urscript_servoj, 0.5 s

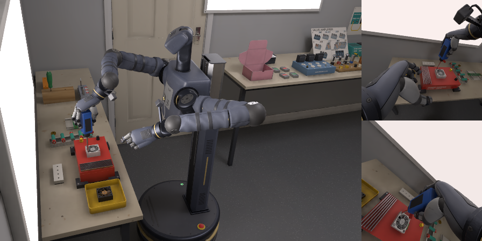R joints 109 -10 -90 74 69 -82 76, 541 186 249, 8 -1 -100, 98 17 8, 36, tips 14 17 124, 23 66 126, 4 70 127, -12 54 120, -28 60 109. L joints 58 126 -60 139 130 -26 30, 359 318 237, 19 -69 -69, -97 -26 0, 50, tips 15 -2 124, 15 -91 125, 6 -43 74, -10 -40 66, -21 -39 60. Torso joints 612. Camera 575 1500 1041, -29 -81 -51, -95 30 7
servoj([1.9043, -0.1673, -1.5739, 1.2913, 1.1969, -1.4319, 1.3203]) # right
rq_move(159) # right
set_thumb([0.014, 0.017, 0.124]) # right
set_index([0.023, 0.066, 0.126]) # right
set_middle([0.004, 0.070, 0.127]) # right
set_ring([-0.012, 0.054, 0.120]) # right
set_little([-0.028, 0.060, 0.109]) # right
servoj([1.0153, 2.2019, -1.0399, 2.4194, 2.2725, -0.4458, 0.5169]) # left
rq_move(122) # left
set_thumb([0.015, -0.002, 0.124]) # left
set_index([0.015, -0.091, 0.125]) # left
set_middle([0.006, -0.043, 0.074]) # left
set_ring([-0.010, -0.040, 0.066]) # left
set_little([-0.021, -0.039, 0.060]) # left
set_torso([0.612])

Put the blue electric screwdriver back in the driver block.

servoj([1.9134, -0.1538, -1.5475, 1.2971, 1.2156, -1.4299, 1.2595]) # right
rq_move(200) # right
set_thumb([0.030, 0.059, 0.108]) # right
set_index([0.020, 0.041, 0.117]) # right
set_middle([0.004, 0.051, 0.120]) # right
set_ring([-0.012, 0.053, 0.120]) # right
servoj([1.0201, 2.2084, -1.0387, 2.4247, 2.2755, -0.4479, 0.5171]) # left
